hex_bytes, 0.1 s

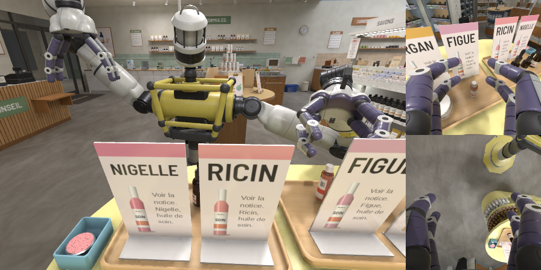R -490 75 838, 0 100 0, 99 0 11, 202, tips 29 -117 235, 29 116 235, -29 116 235, -29 -116 235. L 326 206 426, -42 37 -83, -89 0 45, 75, tips 29 50 234, 29 -51 235, -29 -51 235, -29 51 235. Camera 378, 0 38 92, 100 1 0

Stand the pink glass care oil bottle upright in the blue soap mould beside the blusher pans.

8008008008008008000008008008008008008008008008008008008007D780D824800800800BE38007DA8008008228008008228008007DE800
